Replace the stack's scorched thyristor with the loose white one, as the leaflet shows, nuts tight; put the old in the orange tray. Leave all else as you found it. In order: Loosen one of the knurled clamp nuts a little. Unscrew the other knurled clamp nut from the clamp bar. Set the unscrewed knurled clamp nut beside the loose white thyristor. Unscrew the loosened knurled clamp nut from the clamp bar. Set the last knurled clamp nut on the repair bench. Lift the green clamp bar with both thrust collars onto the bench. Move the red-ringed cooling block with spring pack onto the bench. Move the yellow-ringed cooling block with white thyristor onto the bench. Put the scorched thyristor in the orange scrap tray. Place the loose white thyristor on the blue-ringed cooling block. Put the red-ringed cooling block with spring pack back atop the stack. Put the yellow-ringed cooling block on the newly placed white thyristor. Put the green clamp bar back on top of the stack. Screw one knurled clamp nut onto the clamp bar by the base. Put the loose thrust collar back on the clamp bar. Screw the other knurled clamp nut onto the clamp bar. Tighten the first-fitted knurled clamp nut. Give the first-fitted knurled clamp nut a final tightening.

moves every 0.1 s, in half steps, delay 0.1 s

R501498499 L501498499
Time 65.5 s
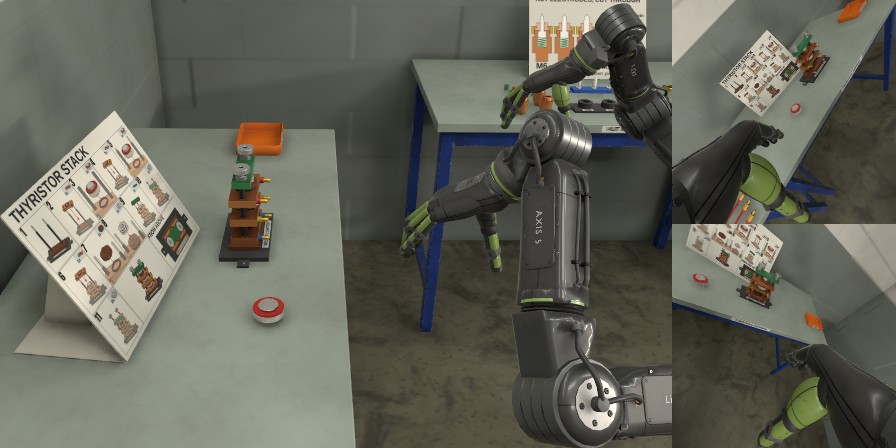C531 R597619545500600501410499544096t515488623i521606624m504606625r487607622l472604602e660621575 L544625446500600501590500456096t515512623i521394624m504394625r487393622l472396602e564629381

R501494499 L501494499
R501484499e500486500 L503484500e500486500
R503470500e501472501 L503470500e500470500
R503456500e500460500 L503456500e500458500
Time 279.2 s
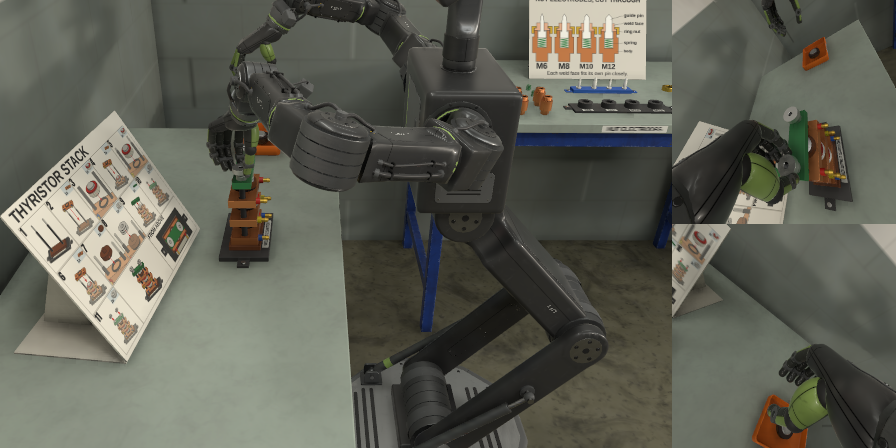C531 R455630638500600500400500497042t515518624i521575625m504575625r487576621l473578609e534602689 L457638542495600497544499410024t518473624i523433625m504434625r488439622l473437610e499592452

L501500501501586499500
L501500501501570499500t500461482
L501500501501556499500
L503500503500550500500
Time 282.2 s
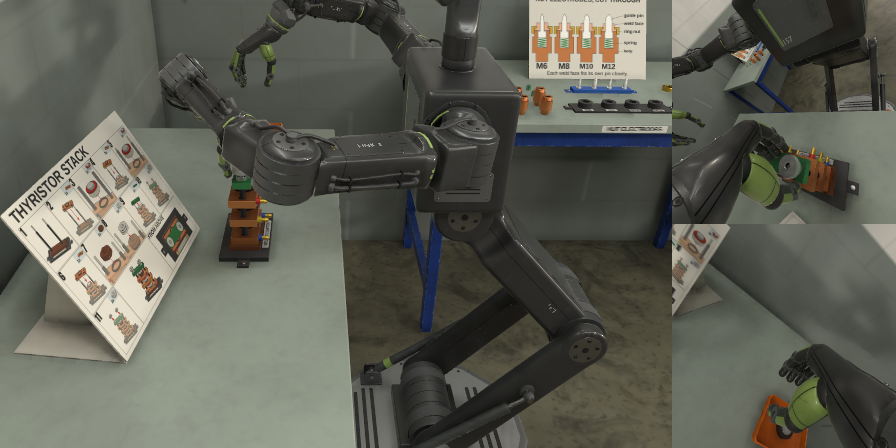C531 R455630638500600499400500497042t515518624i521575625m504575625r487576621l473578609e534602689 L457639542496600502440500420044t515483624i521424626m504423625r488423622l473421610e487604464

L503496497501420501500
L503498500501420501500
L503498500501420501500e536470460
L501498499501420501500
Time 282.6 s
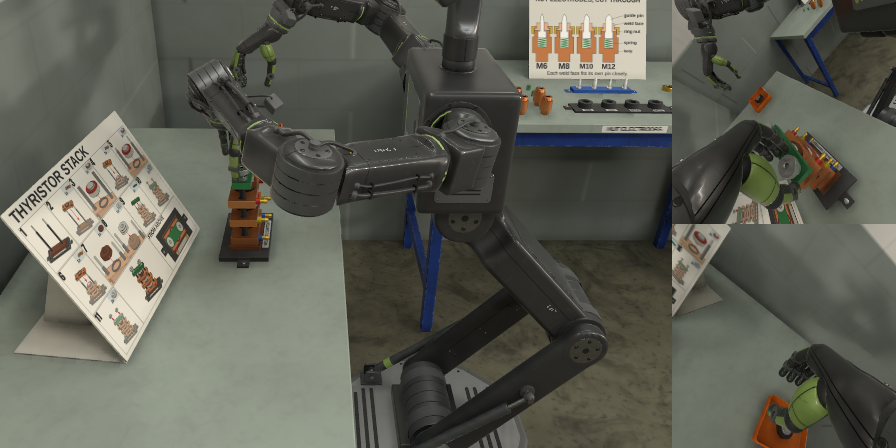C531 R455630638500600500400500497042t515518624i521575625m504575625r487576621l473578609e534602689 L457639542495600500495499400044t515483624i521424626m504423625r488423622l473421610e495599454

L501498499501420501500
L503498500501420499500
L503496500501420499500e514450506
L503498500500418500500
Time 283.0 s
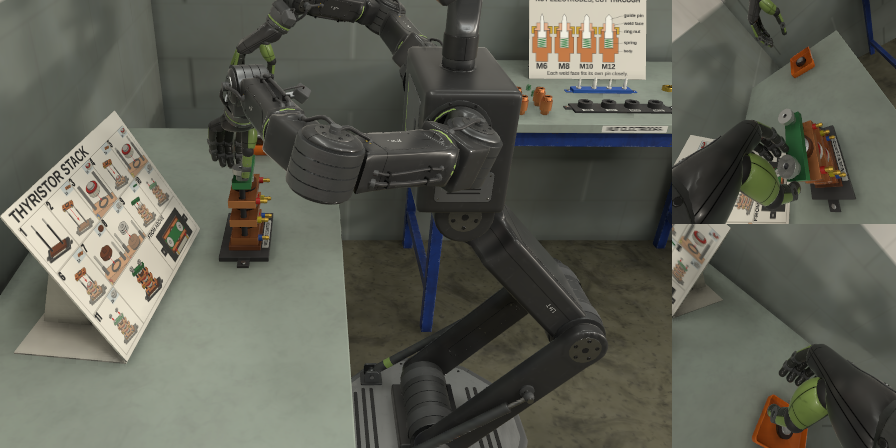C531 R455630638500600500400500497042t515518624i521575625m504575625r487576621l473578609e534602689 L457639542496600497551500414044t515483624i521424626m504423625r488423622l473421610e499590452

L501498499500430503500
L501496499501462501500
hold
hold
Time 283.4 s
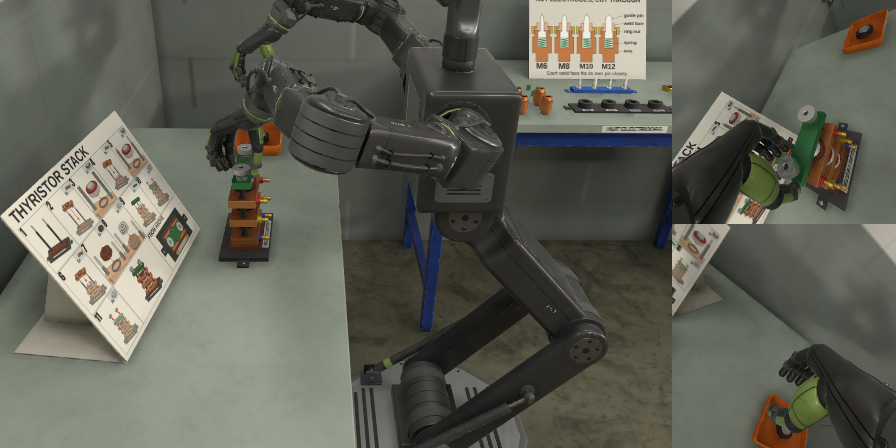C531 R455630638500600499400500497042t515518624i521575625m504575625r487576621l473578609e534602689 L457639542497600496580500441044t515483624i521424626m504423625r488423622l473421610e499585455

hold
Lt500495500i500506500m500505500r500506500l500503500
hold
L503496497i500506500r500506500
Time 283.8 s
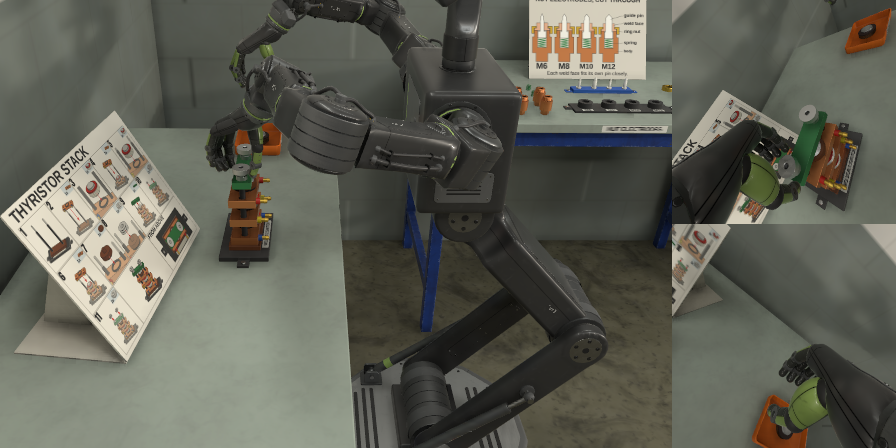C531 R455630638500600500400500497042t515518624i521575625m504575625r487576621l473578609e534602689 L457639542497600496580500440043t515482624i521425626m504424625r488424622l473422610e499585455

Lt500496500i500506500m500505500r500506500l500503500
Li500506500r500506500
Lt500497500i500501499m500505500r500506500l500503500
Lt500496500m500505500r500506500l500503500
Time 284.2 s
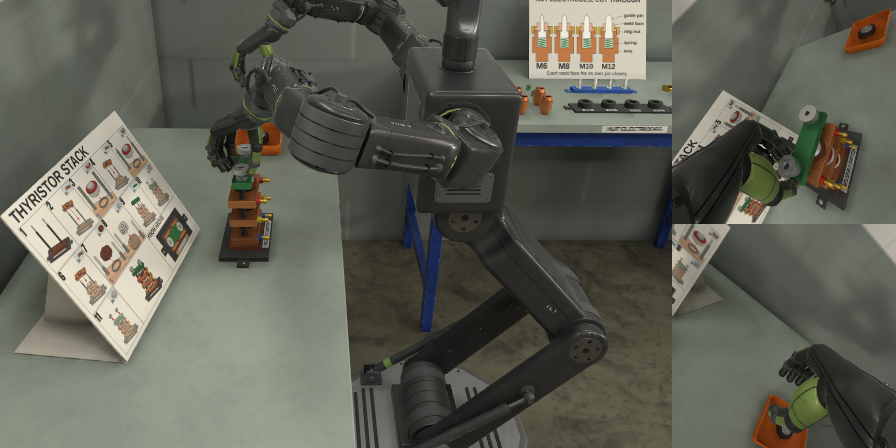C531 R455630638500600500400500497042t515518624i521575625m504575625r487576621l473578609e534602689 L457638542497600496580500440030t515477624i521432626m504432625r488434622l473426610e499585455

Lt500501500m500505500r500506500l500503500
Lt500497500i500503500m500501500r500501500l500508500
Lt501481495i500512498m501504498
Lt503467488i500518495m501508496
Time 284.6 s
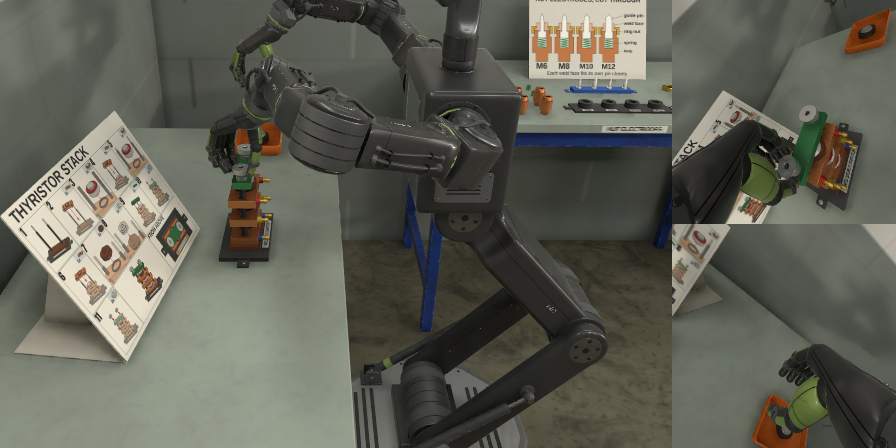C531 R455630638500600500400500497042t515518624i521575625m504575625r487576621l473578609e534602689 L457638542497600496580500440028t515476624i521431625m504434626r488439622l472432610e499585455

hold
Lt503469488i499519494m500510496r500501500l500502499
Lt503468487i498520493m500511496
L501498499500504500500t503466486i498521493m500512496
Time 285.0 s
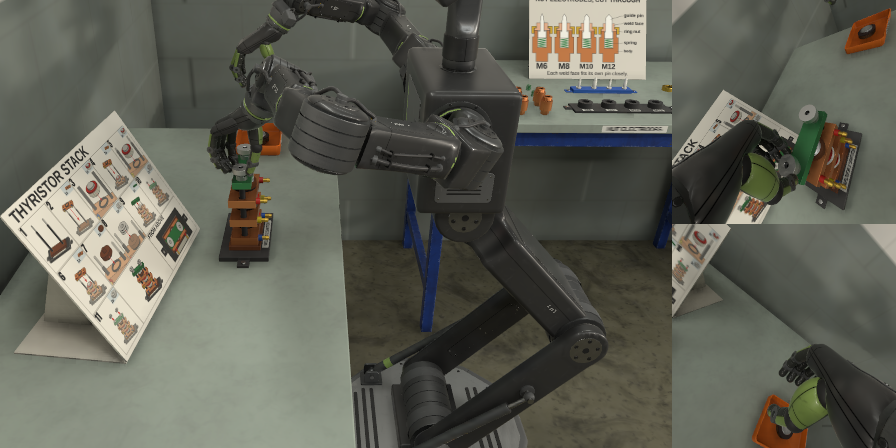C531 R455630638500600500400500497042t515518624i521575625m504575625r487576621l473578609e534602689 L458638542497600496580500440025t516473624i522432625m504434625r488438622l473437609e499585455

L501498499500518500500t504464485i498522492m501512496
L501498499500530500500
L501498499500540500500t503463483i499523491
L501500499500546500500t502461482i499525491m501512495
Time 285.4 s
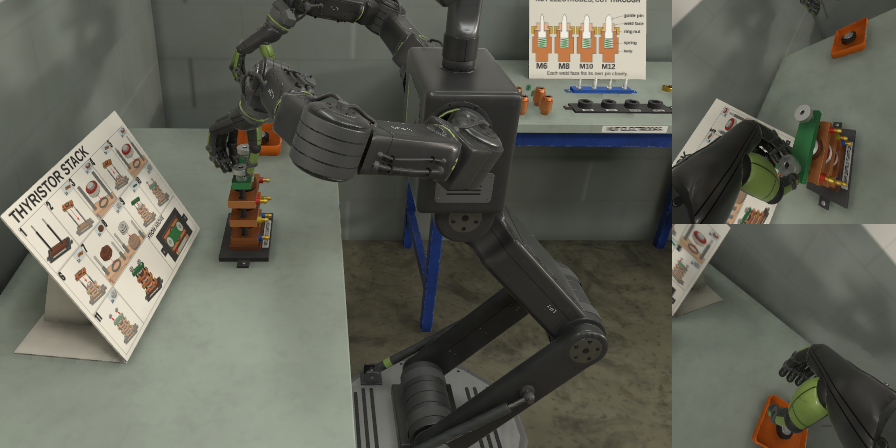C531 R455630638500600500400500497042t515518624i521575625m504575625r487576621l473578609e534602689 L457638542496600497567500426024t519473624i520432625m503435625r488439622l473437609e500588453

L503498500500548500500
L504498502500544500500t497462482e497518494
L504498502500532500500t494463483
L504498502500522500500t492463483
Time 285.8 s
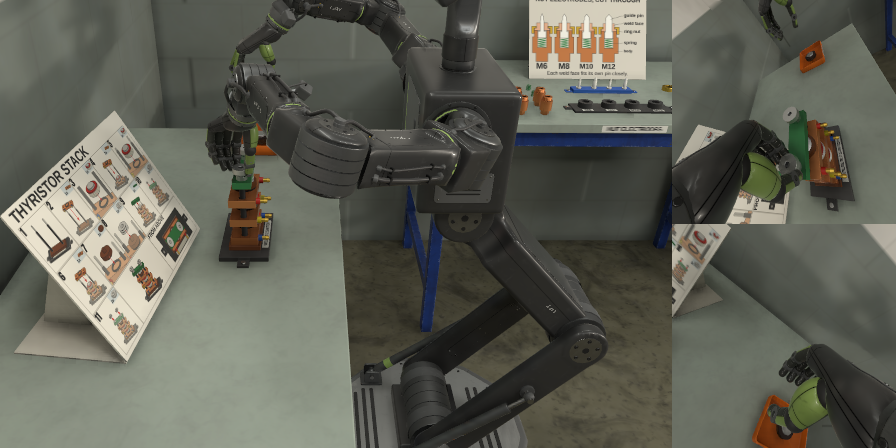C531 R455630638500600500400500497042t515518624i521575625m504575625r487576621l473578609e534602689 L457638542495600498543500410022t525471623i518431625m503436625r488439622l473437609e500592451

L504498502501518499500t491463483i502527490
L503500500501518499500t490463482
L503500500500518500500
L501498499500498500500t488463483
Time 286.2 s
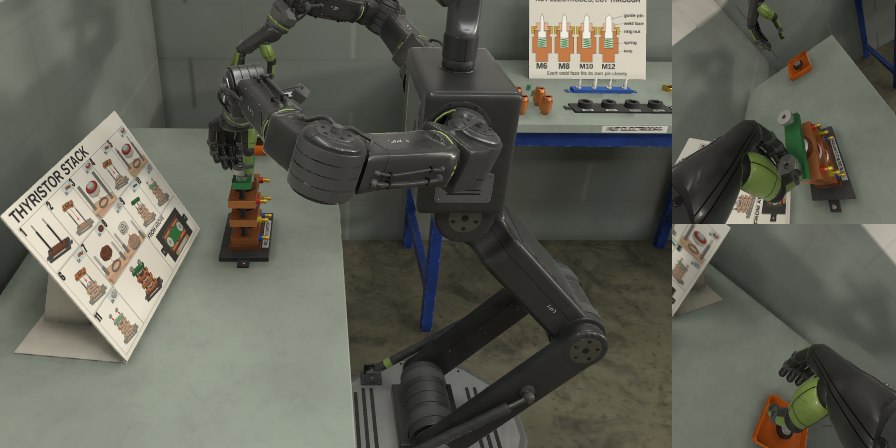C531 R455630638500600500400500497042t515518624i521575625m504575625r487576621l473578609e534602689 L457638542495600499534500406022t525471623i516431625m503436625r488439622l473437609e499594451

Lt486464483
hold
Lt486463482m502512495
hold
Lt492468487i504524492m502510497
Lt494488497i502509498m501504499
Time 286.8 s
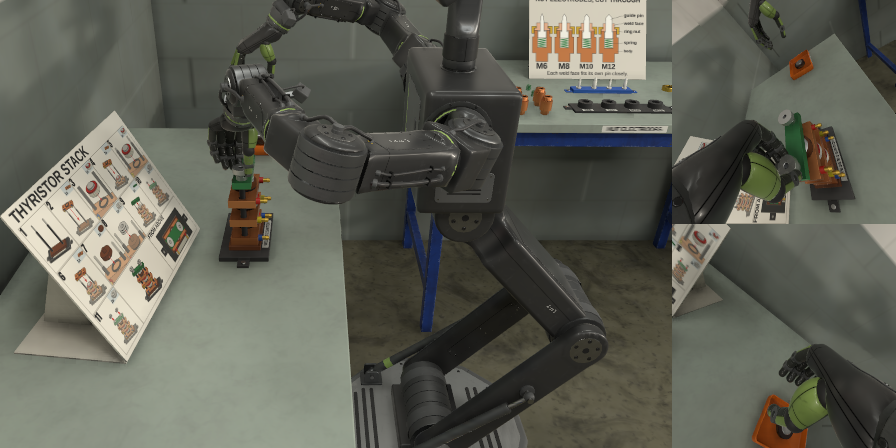C531 R455630638500600500400500497042t515518624i521575625m504575625r487576621l473578609e534602689 L457638542496600499537500407023t524471623i516431625m503435625r488439622l472437609e499594451

L501496499t500501500i499499500m500499500r500499500l500499500
Lt500503500i498496500m499497500r500497500l500497500
L500500497t500504500i499495500m499495500r500494500l500495500
Lt495511500i500489500m500489500r500488500l500486500
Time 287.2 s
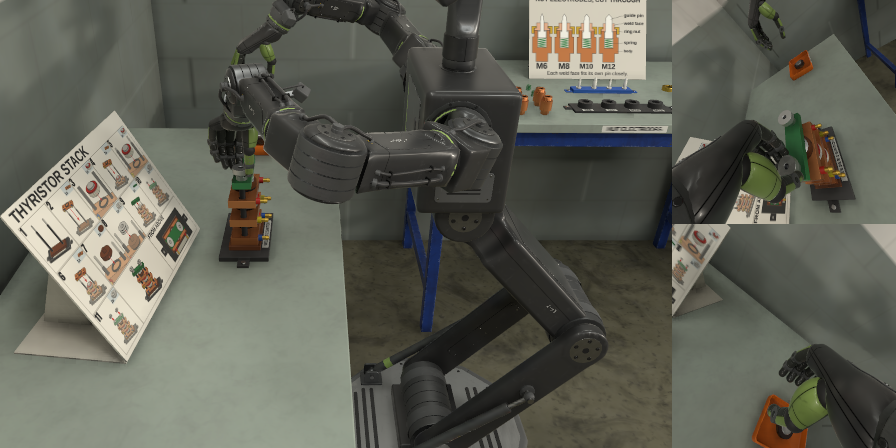C531 R455630638500600500400500497042t515518624i521575625m504575625r487576621l473578609e534602689 L457638542495600499536500407028t525474624i517429625m502433626r488437622l472435609e499594451

Lt491511500i502493500m501492500r500488500
Lt492507500i503498500r500491500l500491500
Lt495501501m501499500
Li502502500
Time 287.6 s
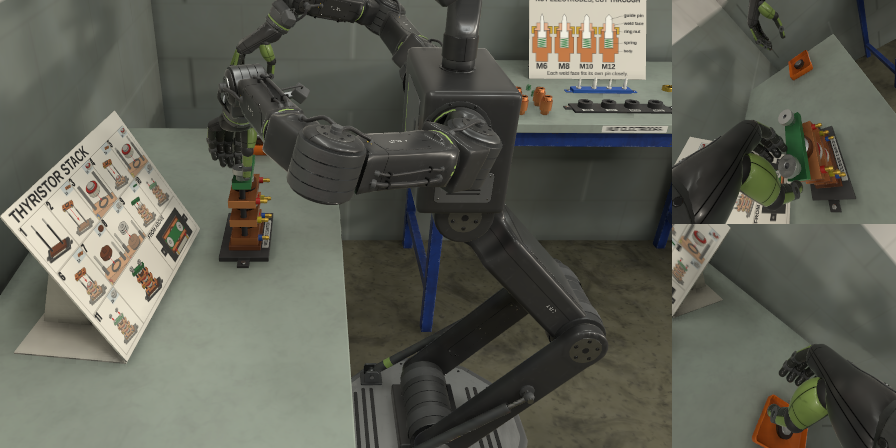C531 R455630638500600500400500497042t515518624i521575625m504575625r487576621l473578609e534602689 L457638542495600499536500407046t516484624i520422626m503424626r488424622l472422609e499594451

Lt499498500
L501496499
L501488499
L503476500500498500500
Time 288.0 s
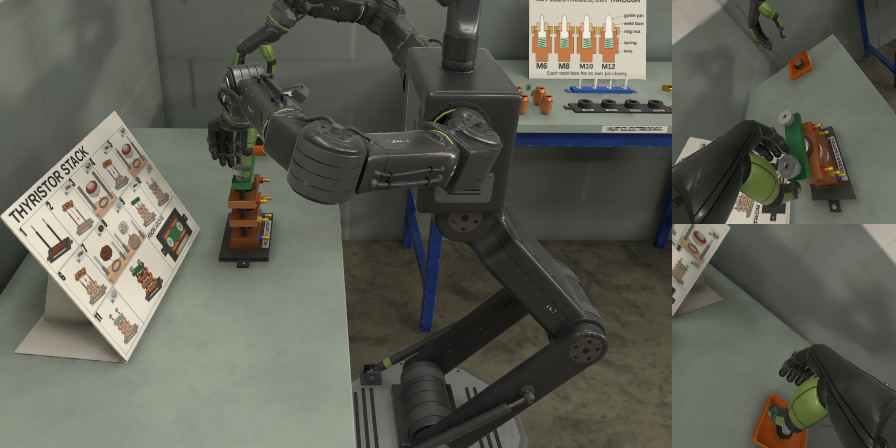C531 R455630638500600500400500497042t515518624i521575625m504575625r487576621l473578609e534602689 L457638542496600499536500407044t515482624i521423626m504424626r488423622l472422609e499594451

L503462506500476500500
L501456516500450500500
L502466523499432501500e504432533
L502482526499424501500e498430547
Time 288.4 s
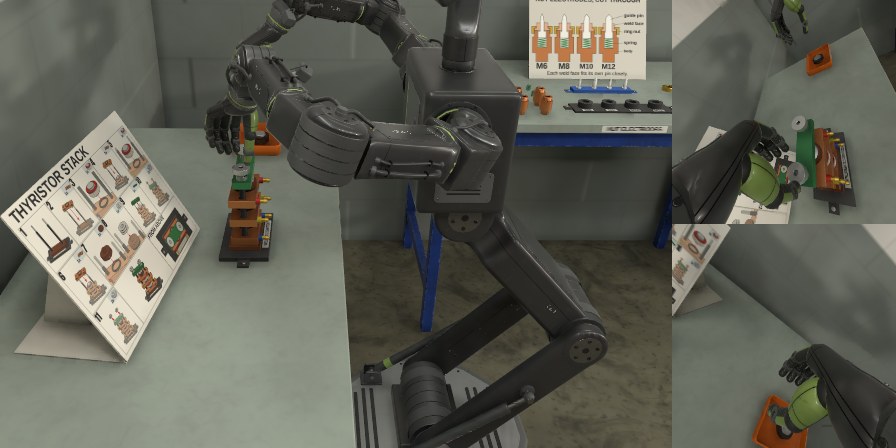C531 R455630638500600500400500497042t515518624i521575625m504575625r487576621l473578609e534602689 L457630545497600497563500422044t515482624i521423626m504424626r488423622l472422609e500584455

L499492525500420503500e490436559
L499496525501418501500e484440573
L499498525500418500500e483444586
L501496524500418500500e484450596
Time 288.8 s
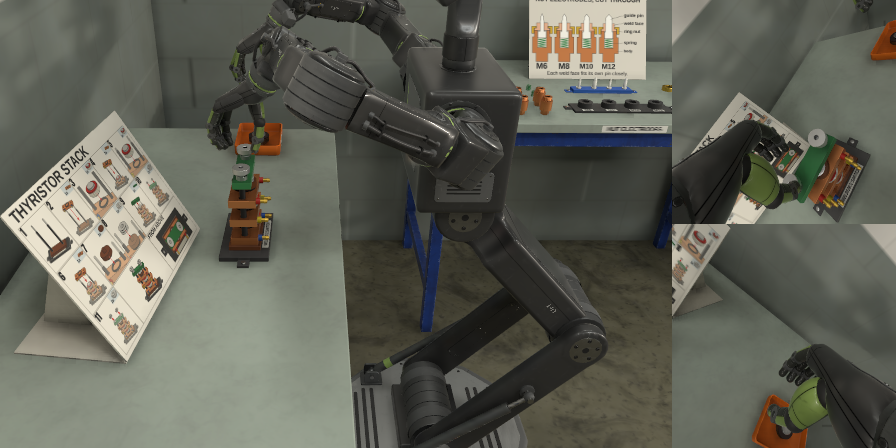C531 R455630638500600500400500497042t515518624i521575625m504575625r487576621l473578609e534602689 L457630551499600495595500470044t515482624i521423626m504424626r488423622l472422609e497571470

L501496524499418501500e485458603
L501496524500420503500e488466606
L499498525500420503500e492476607
L501498524500418500500e493486606
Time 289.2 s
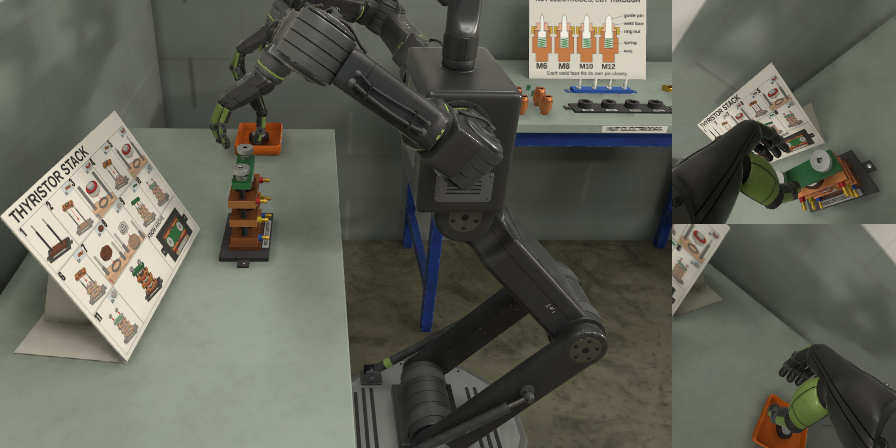C531 R455630638500600500400500497042t515518624i521575625m504575625r487576621l473578609e534602689 L457629556501600495596500529044t515482624i521423626m504424626r488423622l472422609e495564492

L501498524500420500500e495496602
L502498526500420500500e487516593
L502498526499422501500e468550580
L501498524499426501500e459572564
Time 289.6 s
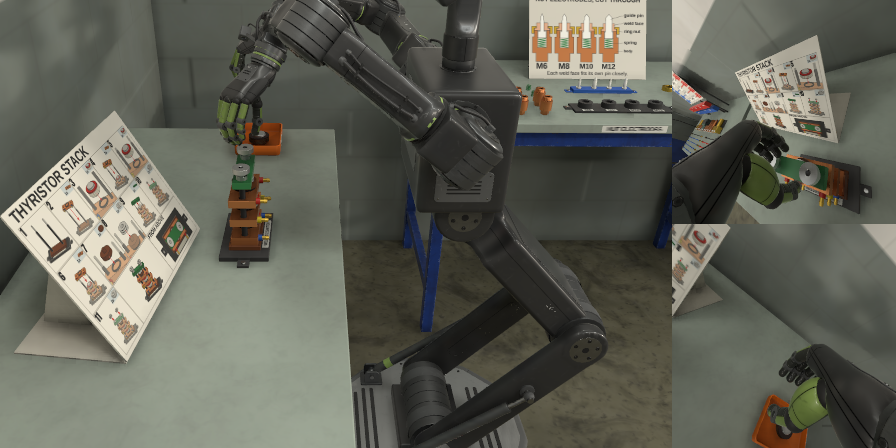C531 R455630638500600500400500497042t515518624i521575625m504575625r487576621l473578609e534602689 L457629562504600496563500578044t515482624i521423626m504424626r488423622l472422609e491568511

L500500517500438500500
L500500511501454501500e498518544
L503498506501474501500e508500528
hold
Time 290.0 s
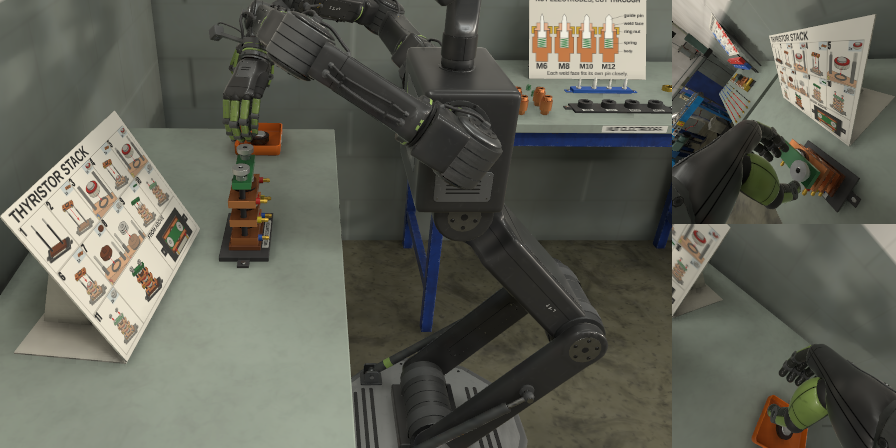C531 R455630638500600500400500497042t515518624i521575625m504575625r487576621l473578609e534602689 L457630566505600498531500595044t515482624i521423626m504424626r488423622l472422609e489574520

hold
hold
hold
hold
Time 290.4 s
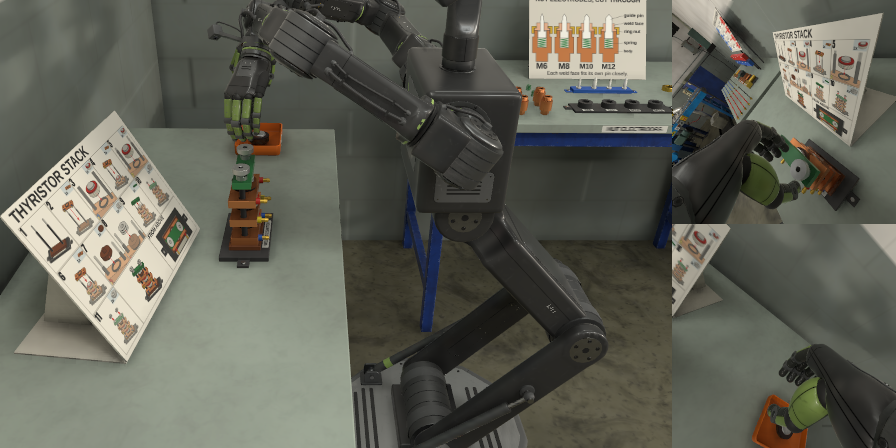C531 R455630638500600500400500497042t515518624i521575625m504575625r487576621l473578609e534602689 L457629566505600498531500595044t515482624i521423626m504424626r488423622l472422609e489574520

L503514497
L501532499e486524500
L500540497e480536500
L500536497e484532501
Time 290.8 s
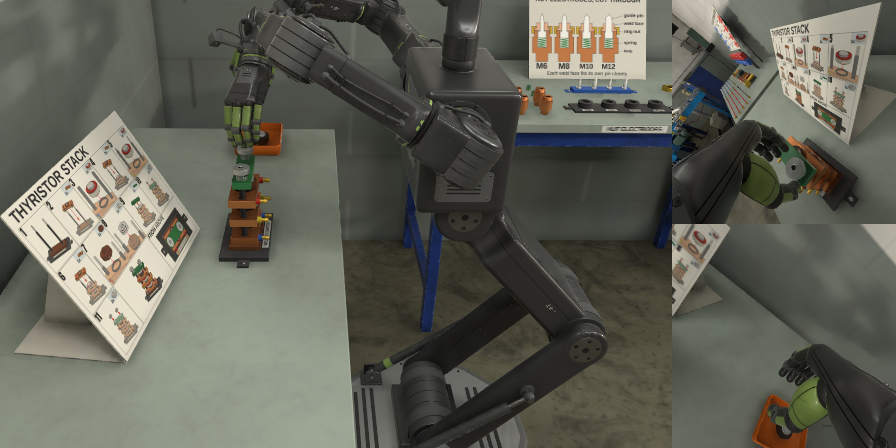C531 R455630638500600500400500497042t515518624i521575625m504575625r487576621l473578609e534602689 L457635566505600498531500595044t515482624i521423626m504424626r488423622l472422609e486578519

L501520499
hold
L504498499
hold
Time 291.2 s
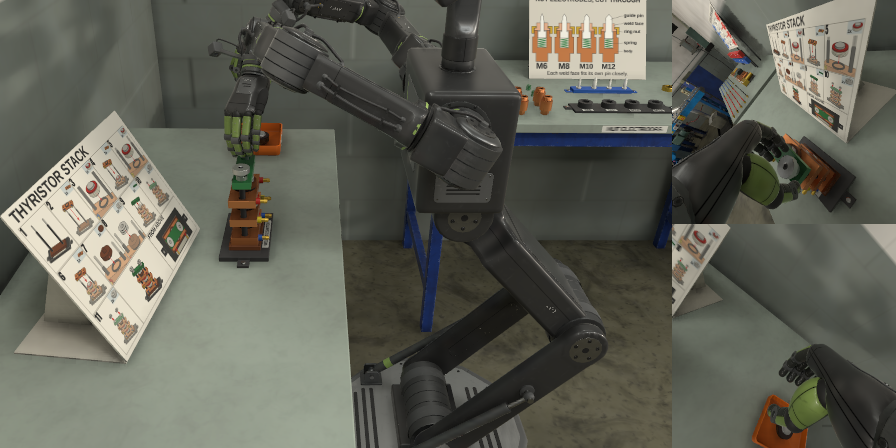C531 R455630638500600500400500497042t515518624i521575625m504575625r487576621l473578609e534602689 L457638566505600498531500595044t515482624i521423626m504424626r488423622l472422609e486580519

Lt500495500i500505500m500506500r500506500l500506500
hold
L502496496i500505500m500506500r500506499l500506500
Lt500496500i500506500m500506500r500506500l500506500
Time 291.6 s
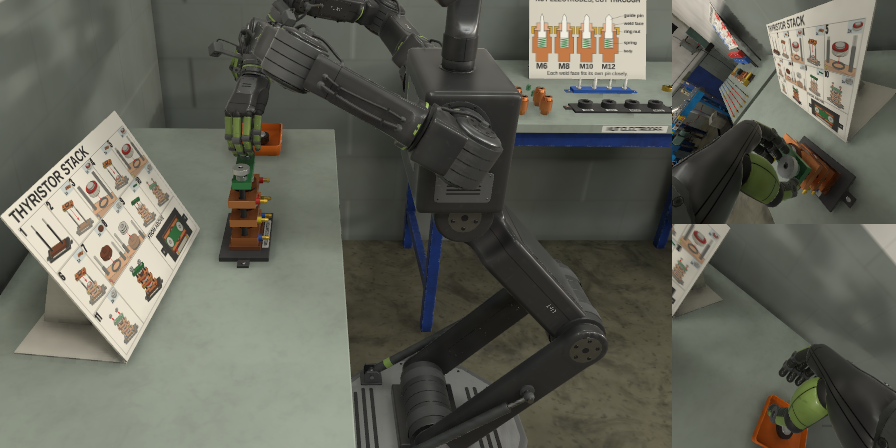C531 R455630638500600500400500497042t515518624i521575625m504575625r487576621l473578609e534602689 L456638566505600498531500595034t515478624i521428626m504429626r488429622l472427609e486580519

L503500497i500505500m500506500r500506500l500505500
Lt500496500i500506500m500506500l500505500
Lt500499500i500501500m500500499r500506500l500505500
Lt501485497i500508498m501505498
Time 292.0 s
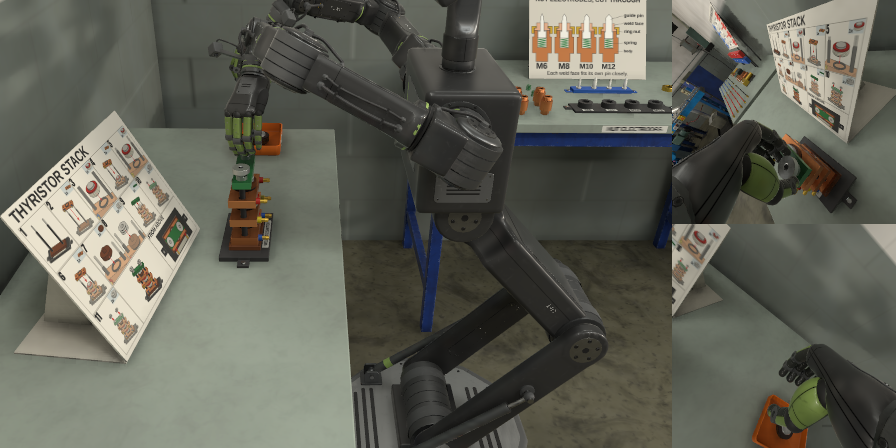C531 R455630638500600500400500497042t515518624i521575625m504575625r487576621l473578609e534602689 L456638565505600498531500595028t515476625i521432626m503433626r488436622l472434609e485580519

Lt503470489i499516494m501509496
Lt504459481i499523491m501514494
L503498497500502500500t503468487i499519494m500512496
L503498497500514500500t502474491i499517495m501511496
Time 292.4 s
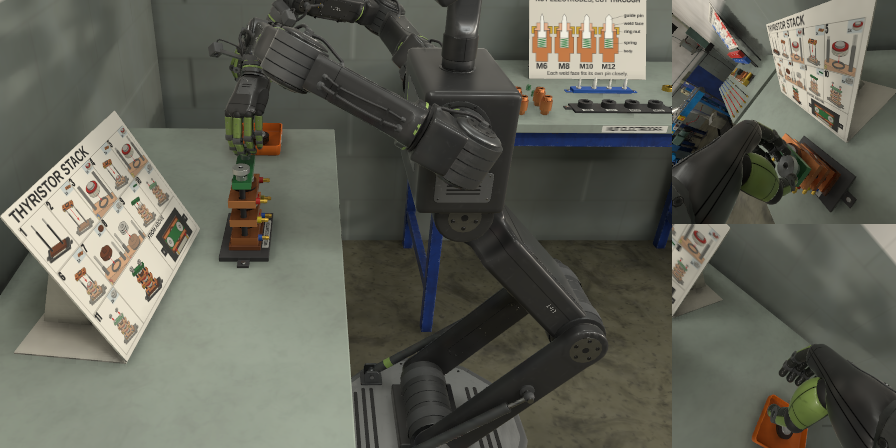C531 R455630638500600500400500497042t515518624i521575625m504575625r487576621l473578609e534602689 L457638566505600498532500595024t515472624i522433625m503432626r488439622l472436609e485580519

L503498497500530500500m501511496
L503498497500554500500e492502469
L503498497500576500500t501472489i499519494
L500500497500586500500t500473490i499518494e499488441
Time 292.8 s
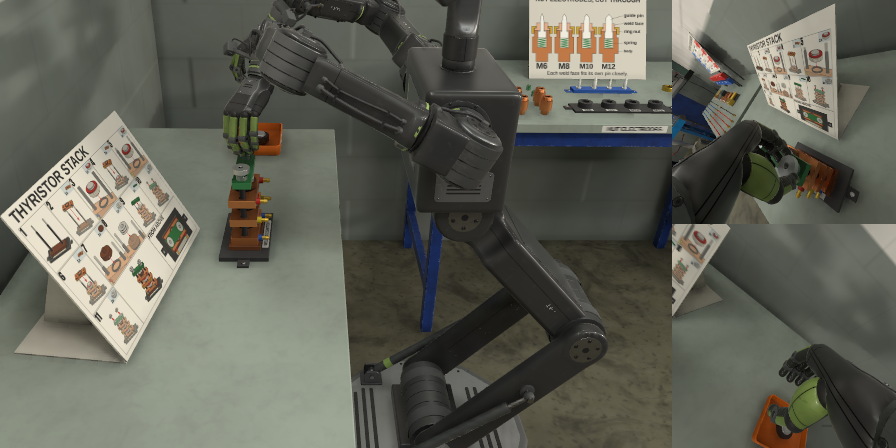C531 R455630638500600500400500497042t515518624i521575625m504575625r487576621l473578609e534602689 L457638566504600496565500576025t518472624i522432625m504433625r488439622l472436609e484580512

L500500497500590500500t500472489
L500500497501590499500t500468487i499520493m501512496e503492428
L500500497501590499500t501464484i499522492m501513495e499510421
L500500497501590499500t501462483i498523492
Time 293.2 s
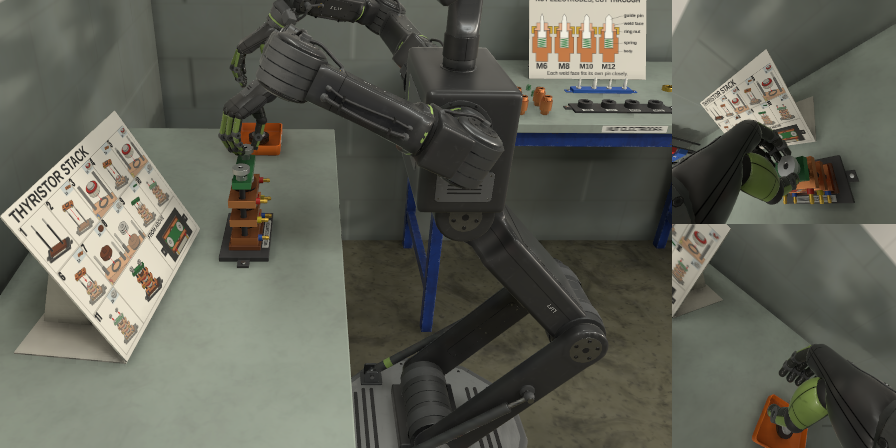C531 R455630638500600500400500497042t515518624i521575625m504575625r487576621l473578609e534602689 L457638566501600494598500521024t518472624i522433625m503434625r488439622l472436609e485579497

L500500497501590499500
L500500497500590500500
L500502497501590499500
L499502499501590499500
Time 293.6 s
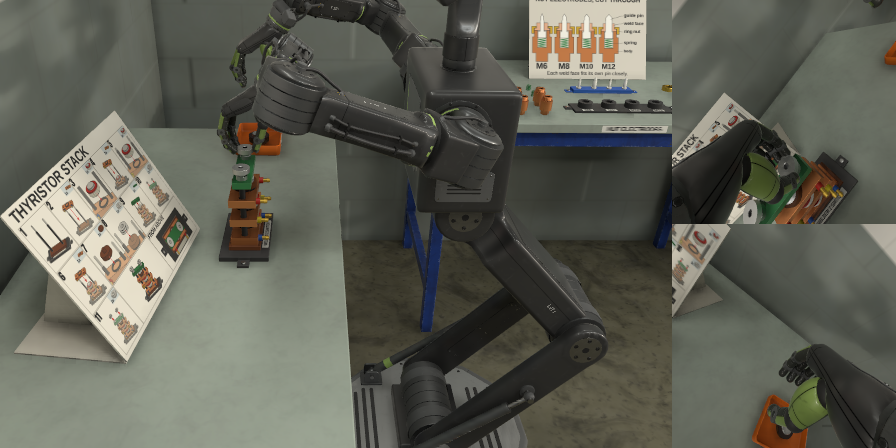C531 R455630638500600500400500497042t515518624i521575625m504575625r487576621l473578609e534602689 L457638565498600494593500463024t519472624i520433625m503434625r488439622l472436609e485583483

L499502499501590499500t498463482e507542444
L500502500501592499500
L500502500501588499500
L499502501501574499500
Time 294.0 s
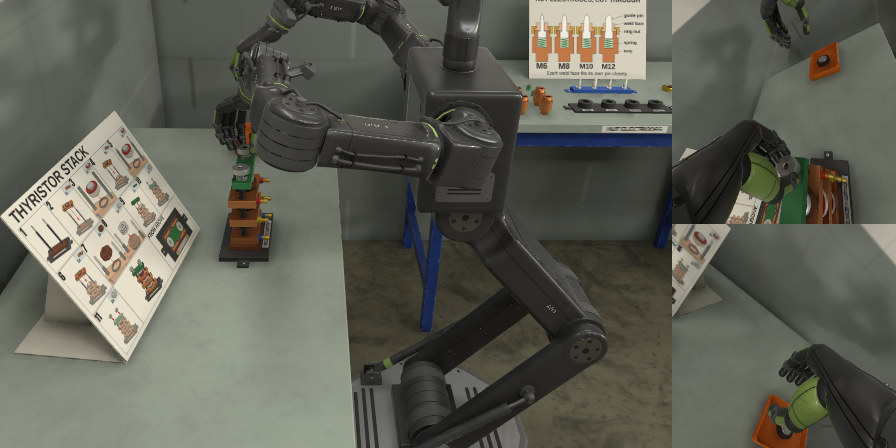C531 R455630638500600500400500497042t515518624i521575625m504575625r487576621l473578609e534602689 L457638565495600497544499410024t519472624i520433625m503434625r488439622l472436609e486595470

L499502501501558499500
L499500501501550499500t496463483
L499502501501548499500
L499502501500548497500
